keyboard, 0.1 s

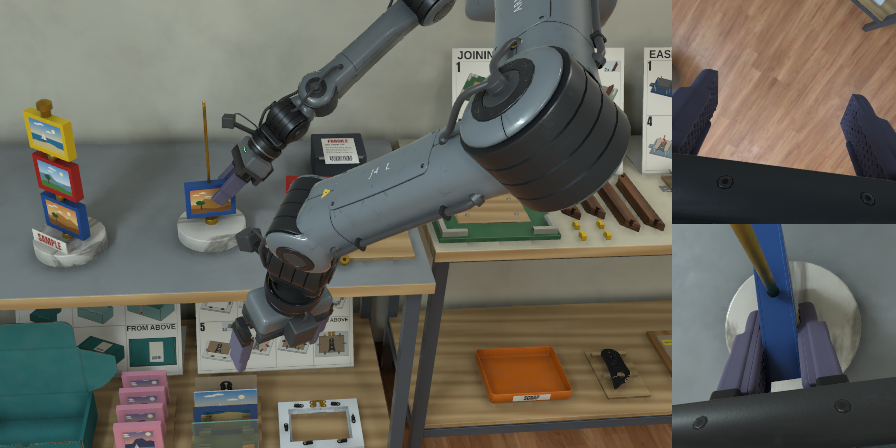R -204 857 1326, -66 73 -17, -25 0 97, 24. L -53 710 741, -18 94 29, 85 0 52, 94. Base. Camera 953, 2 57 82, 100 -4 0

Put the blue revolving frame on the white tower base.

R> f2 x24
